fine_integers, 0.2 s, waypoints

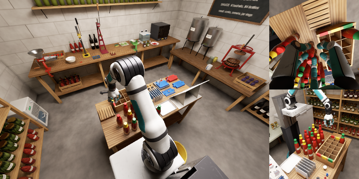R 618 38 270, 3 0 -100, 30 -95 1, 38, tips 0 -27 147, 26 -9 147, 16 22 147, -16 21 146, -26 -8 147. Base. Camera 15 149 1010, 61 -33 -72, -47 -88 0
61777,3839,26958,31003,4730,481,3770,0,-2724,14664,2644,-871,14660,1586,2154,14662,-1561,2148,14625,-2572,-809,14659,0,0,0

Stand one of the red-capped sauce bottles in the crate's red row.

56219,4812,26776,31024,4718,196,3786,0,-2750,14673,2674,-902,14638,1603,2184,14675,-1575,2182,14639,-2608,-810,14672,1,-1,0
